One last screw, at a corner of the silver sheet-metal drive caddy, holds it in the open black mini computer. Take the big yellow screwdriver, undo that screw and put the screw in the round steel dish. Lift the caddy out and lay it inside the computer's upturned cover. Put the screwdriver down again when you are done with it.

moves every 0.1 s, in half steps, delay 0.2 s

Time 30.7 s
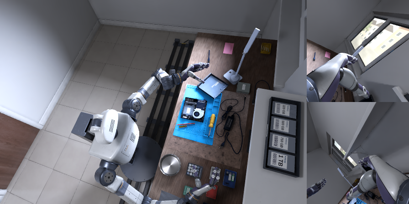C562 R523767280512494599594470486096t515488623i521606624m504606625r487607622l472604602e431831233 L537738408594508468467504406096t515512623i521394624m504394625r487393622l472396602e462797451

hold
R500498500 L500498500
R500490500e500490500 L500490500e500490500
R500478500e500478500 L500478500e500478500
R500466500e500464500 L500466500e500466500
R500456500e500458500 L500456500e500458500
R500446500e502450498 L500448500e502448500
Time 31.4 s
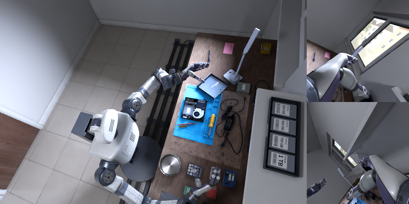C562 R523765280512494599594470486096t515488623i521606624m504606625r487607622l472604602e431829233 L537736408594508468467504406096t515512623i521394624m504394625r487393622l472396602e462795451

R500442500e504448498 L500442500e504442502
R500448500e502450498 L500446500e502446502
R500454500e500454500 L500452500e500452500
R500456500e498456500 L500456500e500456500
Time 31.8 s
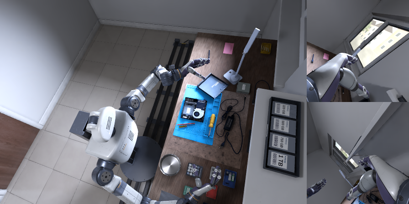C562 R523753280512494599594470486096t515488623i521606624m504606625r487607622l472604602e432817232 L537724408594508468467504406096t515512623i521394624m504394625r487393622l472396602e463782451

R500454500e500454500 L500454500e500456500
R500452500e500454500 L500454500e500454500
R500456500e500456500 L500456500e500456500
R500458500e498458500 L500458500e500458500
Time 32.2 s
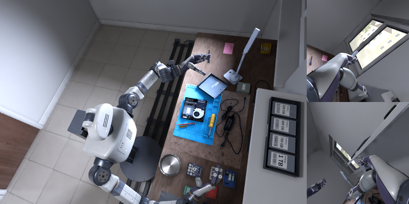C562 R523744280512494599594470486096t515488623i521606624m504606625r487607622l472604602e432808232 L537715408594508468467504406096t515512623i521394624m504394625r487393622l472396602e463773451

R500458500e500456500 L500456500e500456500
R500458500e498456500 L500456500e500456500
R500456500e500456500 L500456500e500456500
R500456500e500456500 L500456500e500456500
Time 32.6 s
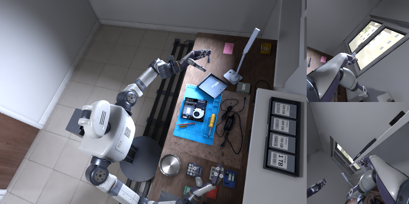C562 R523736280512494599594470486096t515488623i521606624m504606625r487607622l472604602e432802232 L537708408594508468467504406096t515512623i521394624m504394625r487393622l472396602e463767451

R500454500e500456500 L500456500e500456500
R500456500e500456500 L500456500e500456500
R500458500e500458500 L500458500e500458500
R500458500e500458500 L500458500e500458500
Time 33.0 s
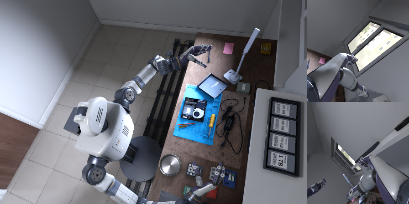C562 R523728280512494599594470486096t515488623i521606624m504606625r487607622l472604602e432793232 L537699408594508468467504406096t515512623i521394624m504394625r487393622l472396602e463758451

R500458500e500458500 L500458500e500458500
R500460500e498458502 L500460500e500460500
R500464500e496460502 L498464500e498464498
R500470500e495464505 L500470500e496470498
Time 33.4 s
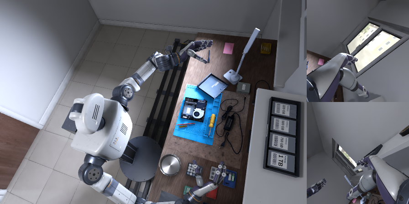C562 R523718280512494599594470486096t515488623i521606624m504606625r487607622l472604602e432782232 L537689408594508468467504406096t515512623i521394624m504394625r487393622l472396602e463748451

R500480500e496476502 L500480500e496480498
hold
hold
hold
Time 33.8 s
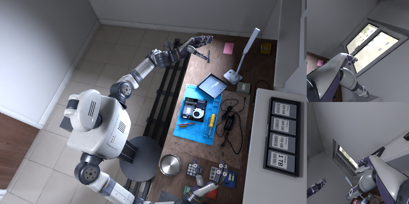C562 R523713280512494599594470486096t515488623i521606624m504606625r487607622l472604602e431777233 L537684408594508468467504406096t515512623i521394624m504394625r487393622l472396602e462744450

hold
R498498498504498503500
R496500498509496509500
R494502497516494514500e489504493
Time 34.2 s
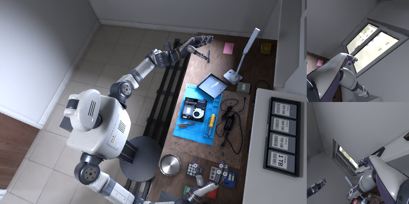C562 R524713280512494599594470486096t515488623i521606624m504606625r487607622l472604602e431777233 L537684408594508468467504406096t515512623i521394624m504394625r487393622l472396602e462743450

R492502497522492519500e484504488
R491502495531490524500e480504486
R489504493536486530500e478506485
R489506491542484535500e474508485
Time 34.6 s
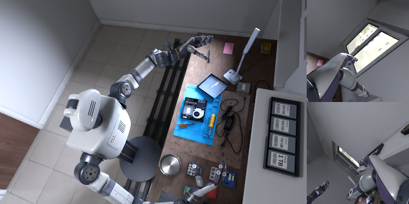C562 R522713279509485598597480488096t515488623i521606624m504606625r487607622l472604602e429778232 L537684408594508468467504406096t515512623i521394624m504394625r487393622l472396602e462743451

R488510487547482541500e470508481
R490514483554480546500e467506480
R491518479559478551500e463506478
R495524476563476557500e461506476
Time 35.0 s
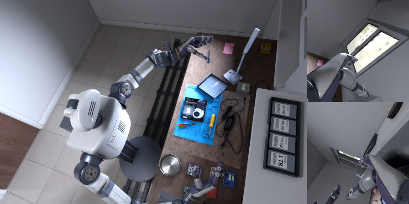C562 R520713277506459591600506496096t515488623i521606624m504606625r487607622l472604602e424779229 L537684408594508468467504406096t515512623i521394624m504394625r487393622l472396602e462743451

R497532474568474562500e459504477
R499542472573472568500e455504475
R500550470577472571500e453502475 L500500500
R502562469581472575500e451500474
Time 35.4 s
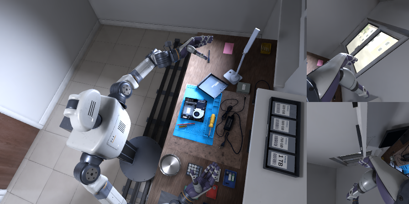C562 R519718271518425564586543526096t515488623i521606624m504606625r487607622l472604602e414781223 L537684408594508468467504406096t515512623i521394624m504394625r487393622l472396602e462743451

R504572469584474579500e451498474
R502584469586476580500e449496474
R499594472590478582500
R493604477592480582500
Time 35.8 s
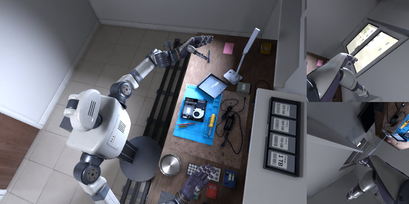C562 R521728264547417529556554563096t515488623i521606624m504606625r487607622l472604602e407781219 L537684408594508468467504406096t515512623i521394624m504394625r487393622l472396602e462743451

R487612479593482584500
R480618484592486582500
R473622489590490582500
R465622494588496580500
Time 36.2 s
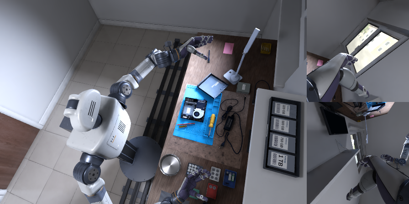C562 R521752257589455492518518597096t515488623i521606624m504606625r487607622l472604602e394778213 L537684408594508468467504406096t515512623i521394624m504394625r487393622l472396602e462743451

R457618497586500578500
R452612500583504575500
R446606502579508571500
R442598505572510566500
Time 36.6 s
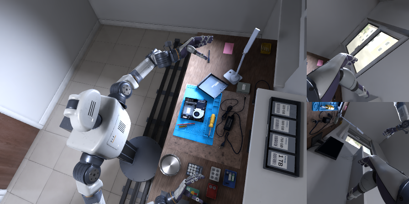C562 R515775256598509484518474595096t515488623i521606624m504606625r487607622l472604602e388775210 L537684408594508468467504406096t515512623i521394624m504394625r487393622l472396602e462743451

R440590507568514562500e468480486
R440580507561516559500e474478485
R444568507555516554500e476478487
R448560506548516547500e478482488
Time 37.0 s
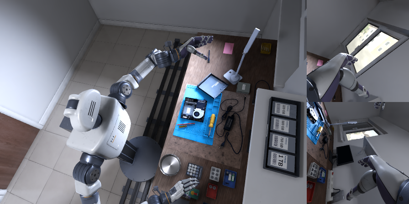C562 R502799257579561497547442567096t515488623i521606624m504606625r487607622l472604602e379771206 L537684408594508468467504406096t515512623i521394624m504394625r487393622l472396602e462743451

R454548505539514540500
R460540505532514532500
R468528504525512525500
R478520503518508518500
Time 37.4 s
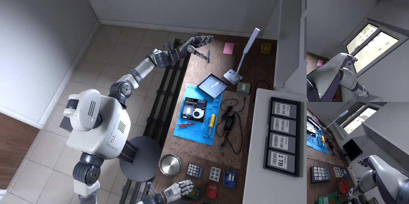C562 R492811259559580512569443545096t515488623i521606624m504606625r487607622l472604602e376769205 L537684408594508468467504406096t515512623i521394624m504394625r487393622l472396602e462743450

R488512501509504511500
hold
hold
R500500500500500500500
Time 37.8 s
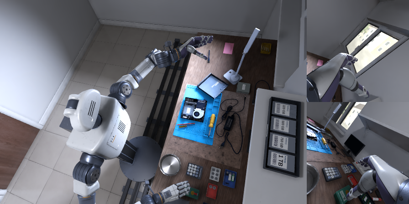C562 R487815260549585519579447533096t515488623i521606624m504606625r487607622l472604602e374768204 L537684408594508468467504406096t515512623i521394624m504394625r487393622l472396602e462743451

R498500500
hold
hold
L503502496504502502500
L508504487510504501500
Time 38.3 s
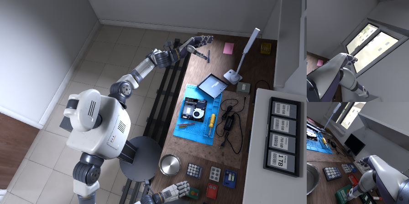C562 R486816260548585520579448532096t515488623i521606624m504606625r487607622l472604602e374768204 L537684408594508468467504406096t515512623i521394624m504394625r487393622l472396602e462743451

L514508478518508502500e500498500
L519512470525512503500
L525518461533516506500e500498500
L528526450541518507500e500496502
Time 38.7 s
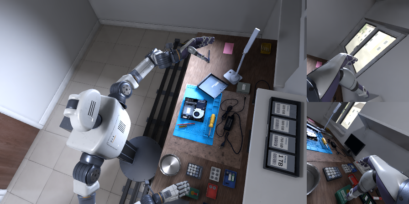C562 R486816260549585520579448532096t515488623i521606624m504606625r487607622l472604602e374768204 L539685405593512465464512408096t515512623i521394624m504394625r487393622l472396602e462743451

L531532442549522506500e500496502
L532542434557526505500e498496502
L534550427563530503500e498496500
L531560424569532502500e497494504
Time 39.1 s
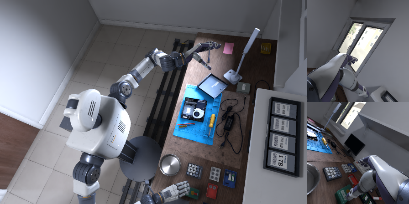C562 R486816260549585520579448532096t515488623i521606624m504606625r487607622l472604602e374768204 L544690396588525459453532418096t515512623i521394624m504394625r487393622l472396602e462742451

L529572422572536499500e496492502
L525582420576538497500e495492507
L519592421578542495500
L513602422581544490500
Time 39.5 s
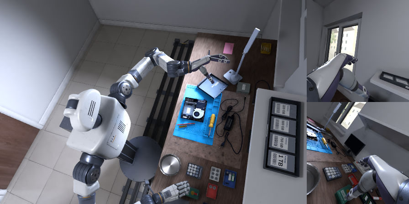C562 R486816260549585520579448532096t515488623i521606624m504606625r487607622l472604602e374768204 L550705379577548458437565458096t515512623i521394624m504394625r487393622l472396602e462741452

L505610427581546484500
L496618432578550481500
L487624441576552477500
L478628448573554473500
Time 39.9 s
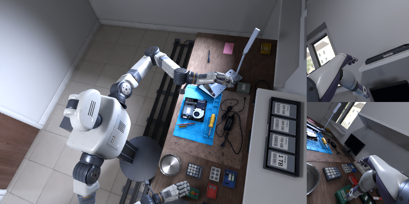C562 R486816260549585520579448532096t515488623i521606624m504606625r487607622l472604602e374768204 L552723366571562466437577510096t515512623i521394624m504394625r487393622l472396602e461740452

L468630455569556468500
L458626465560558465500
L449624474554558463500
L442616483546558462500
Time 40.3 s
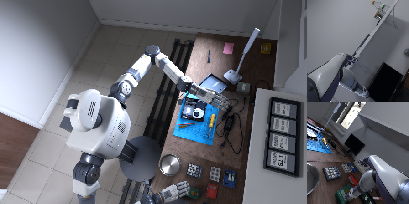C562 R486816260549585520579448532096t515488623i521606624m504606625r487607622l472604602e374768204 L548751355572564473470564571096t515512623i521394624m504394625r487393622l472396602e459738454

L434612490539556459500e491490507
L429602498531554458500e489488509
L424592505523552457500e491490507
L421580512517548458500e491488507
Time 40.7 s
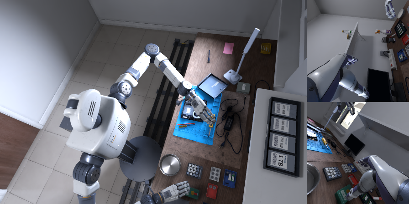C562 R486816260549585520579448532096t515488623i521606624m504606625r487607622l472604602e374768204 L538770351576555464511544589096t515512623i521394624m504394625r487393622l472396602e458736455

L419570516511544460500e489492507
L422558519505538461500e491494505
L422550523502536464500e489492507
L426540525496532466500e495490505
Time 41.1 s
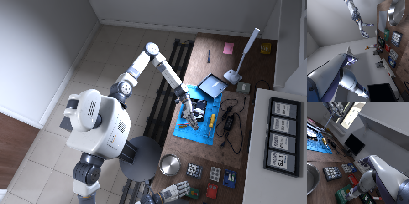C562 R486815260549585520579448532096t515488623i521606624m504606625r487607622l472604602e374768204 L522786352575538445549524584096t515512623i521394624m504394625r487393622l472396602e456734457

L433530528494526468500
L439522527492520471500
L443518527493518475500
L451512524491514479500
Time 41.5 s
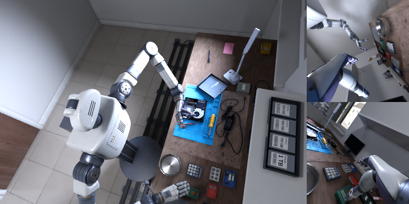C562 R486816260549585520579448532096t515488623i521606624m504606625r487607622l472604602e374768204 L506794357567518428572509569096t515512623i521394624m504394625r487393622l472396602e453732458

L460508521492510483500
L468506518492508487500e500492502
L477504513495506491500
L487500508497504492500
